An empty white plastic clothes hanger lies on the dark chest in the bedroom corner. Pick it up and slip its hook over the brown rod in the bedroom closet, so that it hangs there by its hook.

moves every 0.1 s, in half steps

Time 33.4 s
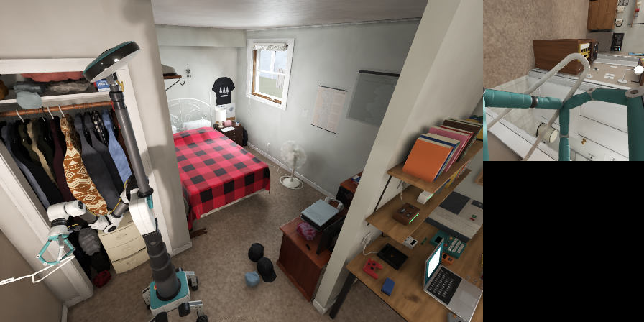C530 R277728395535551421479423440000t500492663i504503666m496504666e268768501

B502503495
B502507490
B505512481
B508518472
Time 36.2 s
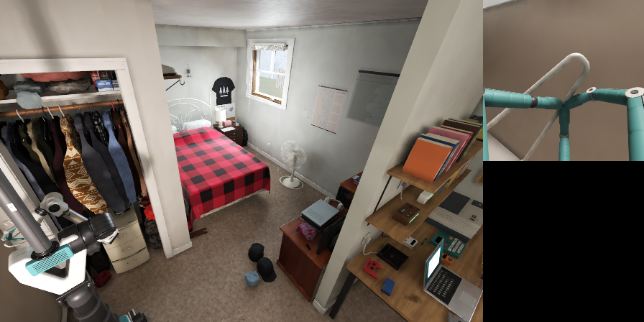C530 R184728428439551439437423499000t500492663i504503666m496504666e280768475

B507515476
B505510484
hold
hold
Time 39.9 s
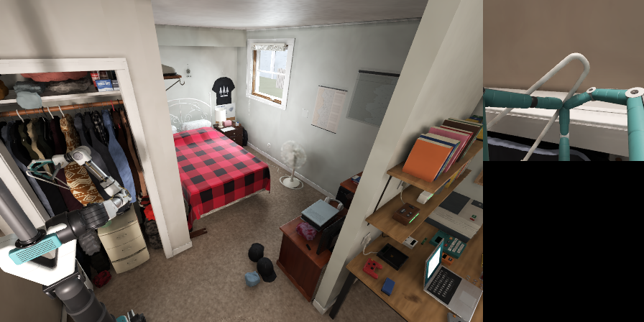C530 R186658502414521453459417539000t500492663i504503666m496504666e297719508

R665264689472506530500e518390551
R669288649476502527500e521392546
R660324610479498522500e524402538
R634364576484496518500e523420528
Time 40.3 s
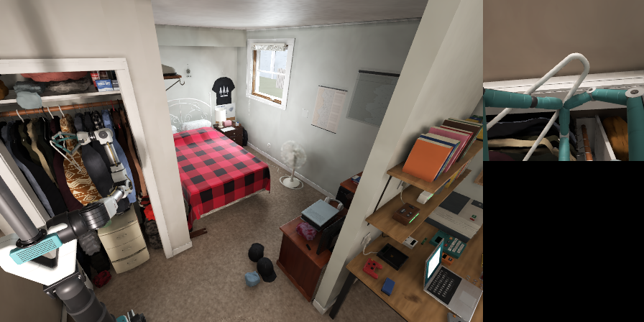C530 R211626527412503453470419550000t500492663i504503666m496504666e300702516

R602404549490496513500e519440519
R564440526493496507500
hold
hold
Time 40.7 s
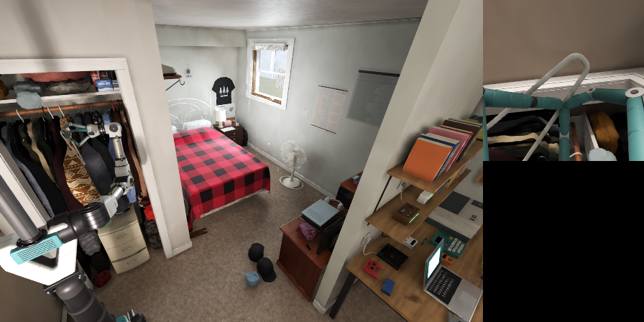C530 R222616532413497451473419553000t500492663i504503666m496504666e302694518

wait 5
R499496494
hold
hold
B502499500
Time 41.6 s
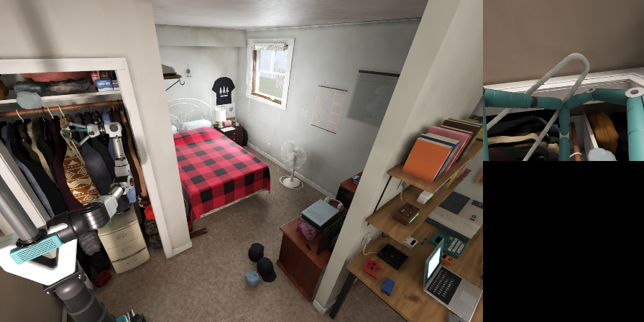C530 R222616532413497451473420553000t500492663i504503666m496504666e302694518

R501496494 B508498500
B520497500
B532496500
B543495500
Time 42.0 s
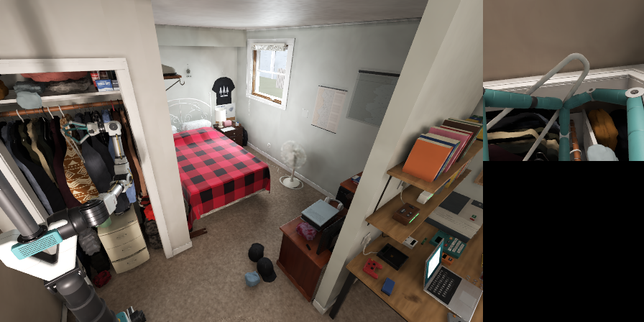C530 R217615539413497451473420553000t500492663i504503666m496504666e298694524

B552493500
B561492501
B566491501
B569491500
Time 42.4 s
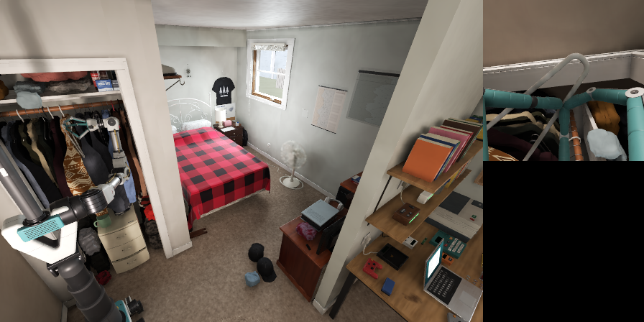C530 R203616560413497451473420553000t500492663i504503666m496504666e284694544

B569491500
R500496493 B568491500
R498496492502500501500 B564492501
B559493501
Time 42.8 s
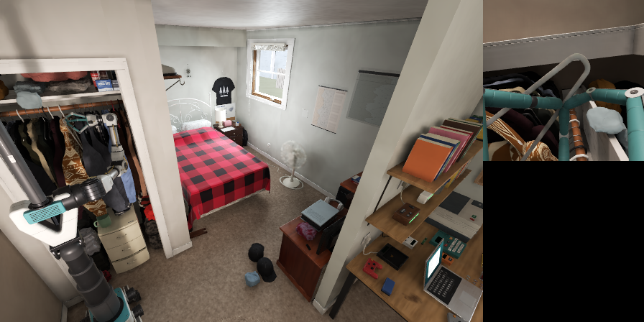C530 R187616583413497451473420553000t500491663i504503666m496503666e269694567

Ri479487483m521487483 B550494501
B540494500
B529496500
B518498500
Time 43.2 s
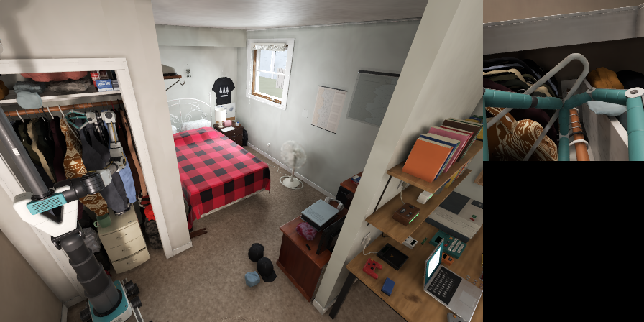C530 R178616596413497451473419553000t500492663i504503667m496504666e258694582

hold
R501496491
hold
hold
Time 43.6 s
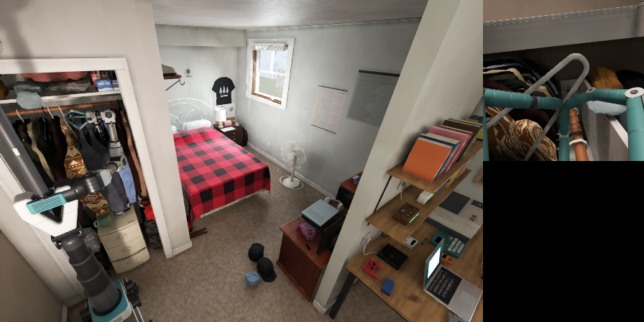C530 R178615595413497451473419552000t500492663i504503667m496504666e257694583

hold
hold
hold
hold
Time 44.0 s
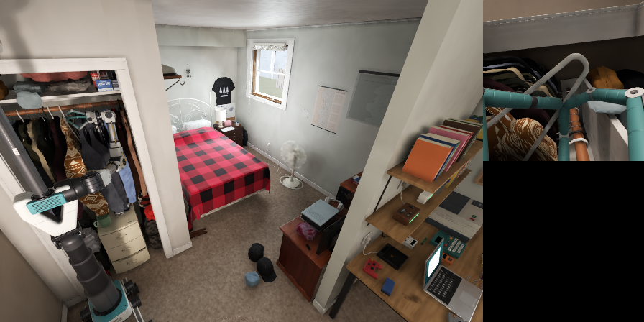C530 R178615596413497451473419553000t500492663i504503667m496504666e257694583

hold
hold
R490496515501500503500
R482494536503500507500
R472492556505500508500
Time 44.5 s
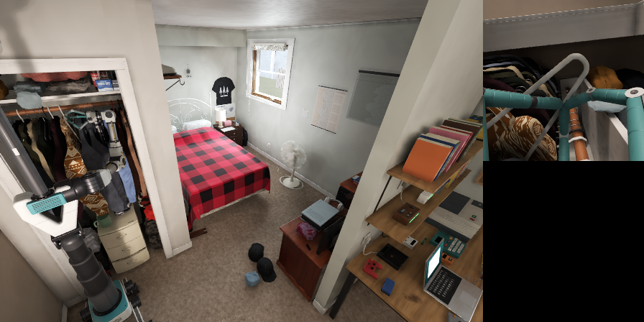C530 R177615598413496451474419552000t500492663i504503667m496504666e256693583

R467490564505500508500
R464486562505500508500
R462482557506500506500
R465472549507500507500
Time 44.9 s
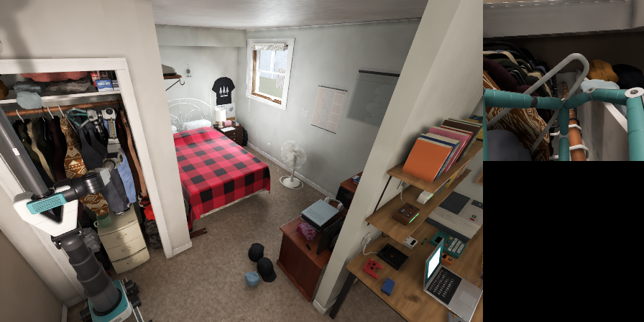C530 R172614608414493450477417550000t500492663i504503666m496504666e253685583

R469464542508502505500
R475456529508502505500
R482452517508502505500
R494452501508502505500
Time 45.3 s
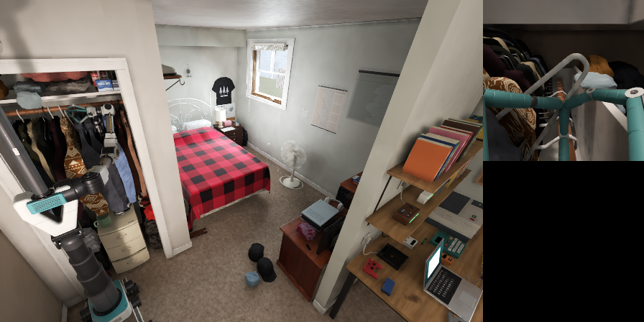C530 R168608615414493450480414547000t500492663i504503667m496504666e249673583

R504456490508502505500
R510468480507502504500
R514478473507500504500
R516488470
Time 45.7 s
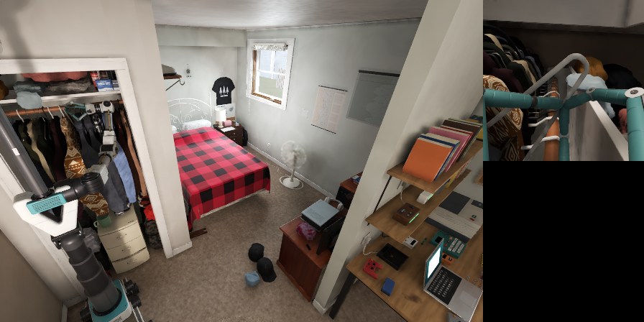C530 R168603614414493450482412544000t500492663i504503667m496504666e249670583

R516494470503500502500
R515498472503500502500
R514502473505500503500
R514508473505500503500
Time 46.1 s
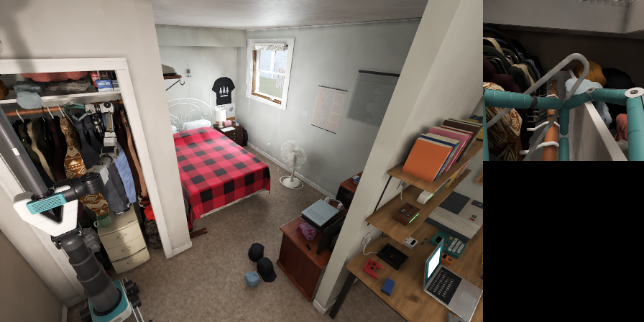C530 R171602610414493450483411542000t500492663i504503667m496504666e250674583

R514512473507500504500
R513516475508498505500
R512520477512498507500
R510524480514498508500
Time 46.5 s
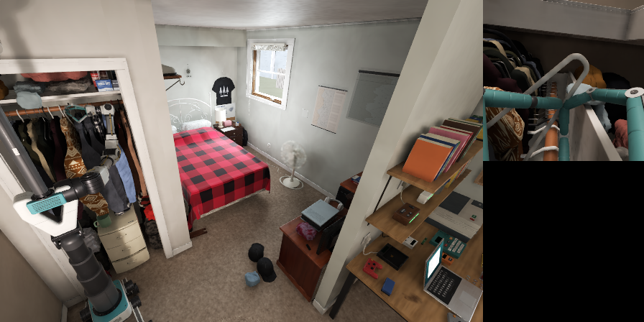C530 R173605607414492449485409539000t500492663i504503667m496504666e251679583

R508528484514500508500
R506532487515500510500
R505534489517500511500
R501534491517500511500
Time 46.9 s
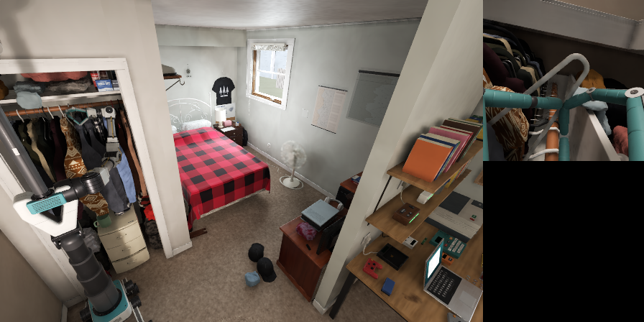C530 R174610606414492449490406532000t500492663i504503666m496504666e251685583

R501530491515498510500
R500522493
R500512493507498504500
R500504493503500502500
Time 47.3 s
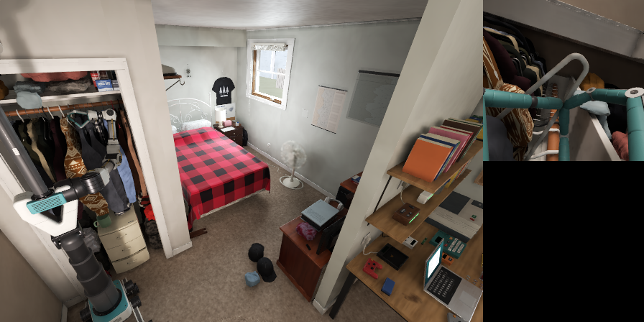C530 R174614605415492448494403525000t500492663i504503666m496504666e251688583

hold
hold
hold
Rt500513492i482488486m518488486
Rt500502498i496496494m505496494
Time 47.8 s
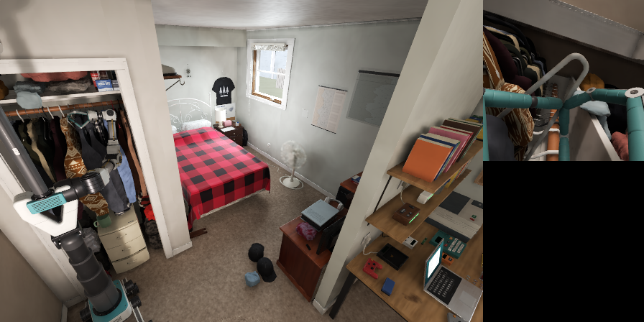C530 R174614605415492448495403525000t500492663i504503667m496504666e251689583

Rt500488503i512506500m488506500
Rt500483504i518509501m482509501
Rt500483505i517509502
Rt500493502
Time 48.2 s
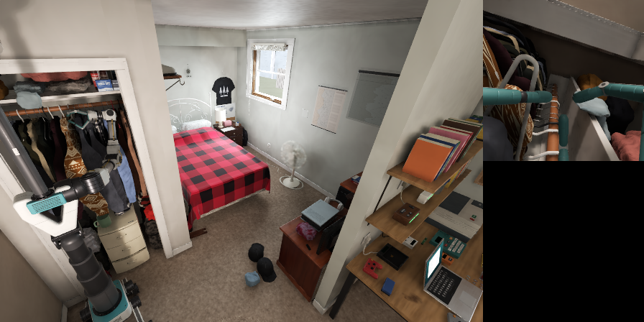C530 R174614605415492448495403525036t500474668i521512667m479512667e251689583

Rt500499500
hold
R507496497
R515496502
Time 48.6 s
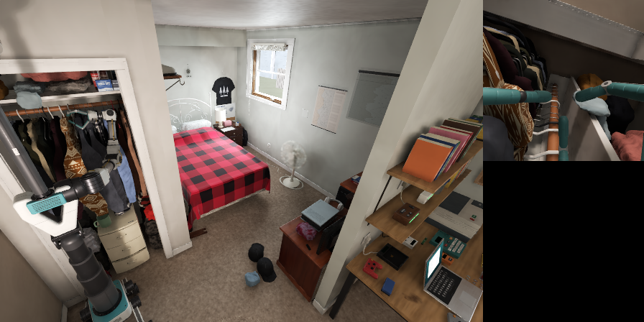C530 R174614605415492448494403525038t500474667i522513667m478513667e251689583

R525496501
R533496500
R538492484
R543484461
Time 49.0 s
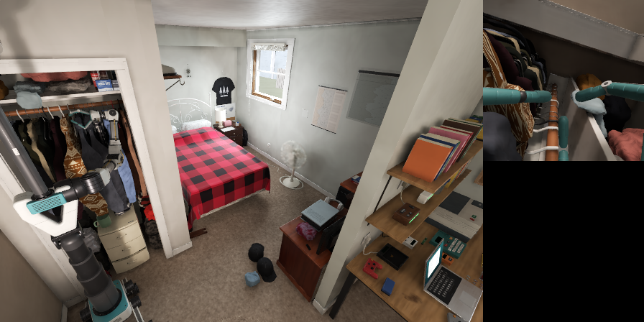C530 R179614605415491448495403525038t500474667i522513667m478513667e254689583

R546480437t500494503i505503503m495503503
R551476419t500493514i508504515m492505515
R554478402t500494513i508504515m492505515
R558480388t500495511i505503511m495503511
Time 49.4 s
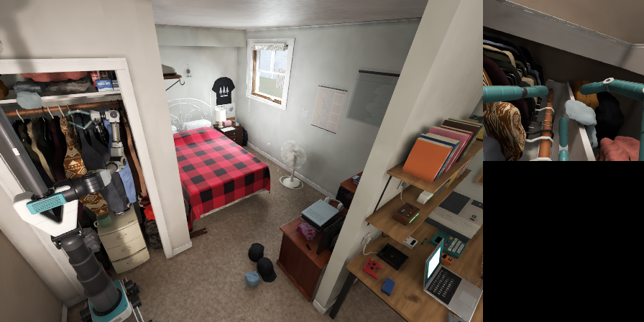C530 R187611594415492448495403525057t500467681i531518682m469518682e257694583

R561484375i501501503
R564486368
R564488368
R559490374
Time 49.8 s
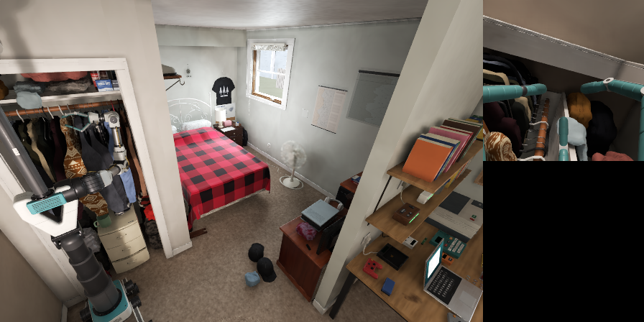C530 R197609575415492449495403525060t500464684i532518683m468518684e262701582

R549492391
R538494413
R526494439
R514496462
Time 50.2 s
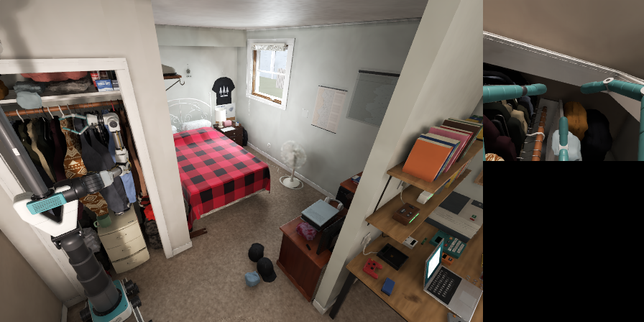C530 R203608563415492449495403525060t500464684i532518683m468518684e266704582

hold
hold
hold
hold
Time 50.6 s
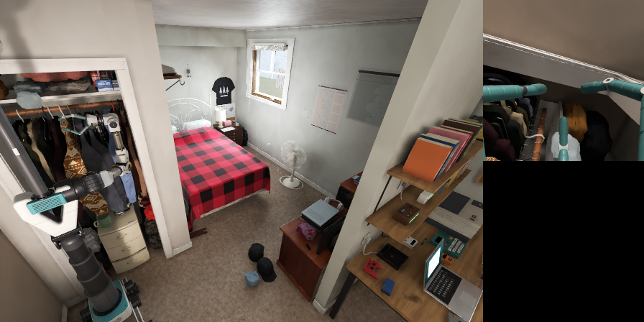C530 R203608561415492448494403525060t500464684i532518683m468518684e266704582

hold
hold
hold
hold
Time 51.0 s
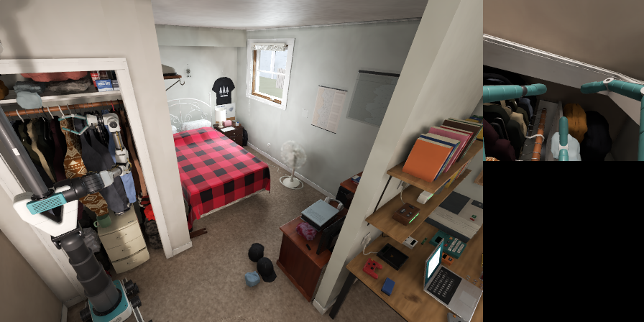C530 R203608561415492448494403525060t500464684i532518683m468518684e266704582

done
